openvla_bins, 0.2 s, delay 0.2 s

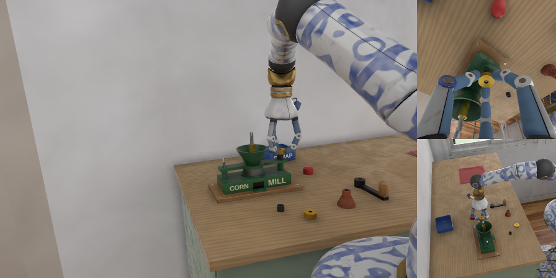R 208 28 922, 3 97 23, 28 21 -94, 26, tips 0 -22 147, 18 10 146, -19 9 147. Base. Camera 369, -8 -97 -23

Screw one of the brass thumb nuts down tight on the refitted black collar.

128 127 128 126 40 107 59 128 127 128 129 128 128 127 129 128 128 128 128
